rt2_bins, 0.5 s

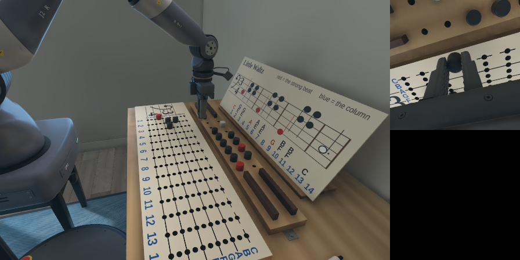R 573 146 65, 0 -1 -100, -2 -100 1, 20. Base. Camera 359 -481 383, 25 83 -50, 96 -28 1

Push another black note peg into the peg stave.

0 71 156 112 128 128 128 255 128 128 128
